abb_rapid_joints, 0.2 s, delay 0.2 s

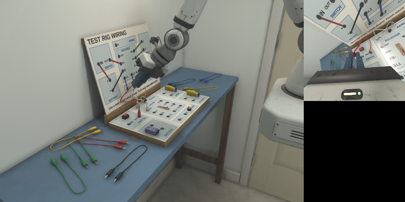R joints -20 33 123 11 -16 37, 604 187 1002, 62 17 -77, -31 -84 -44, 11. Torso joints 613. Base. Camera 91 908 1346, 48 -77 -43, -85 -53 0
MoveAbsJ [-20.1,33.1,123.3,10.5,-16.4,36.6], vmax, fine, tool0;
g_MoveTo 10.5;
Set_torso [612.7];
Set_base [0.0,0.0,0.0];

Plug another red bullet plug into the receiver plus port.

MoveAbsJ [-19.0,35.3,127.7,17.6,-25.7,12.1], vmax, fine, tool0;
g_MoveTo 0.0;
Set_base [0.2,0.0,0.0];
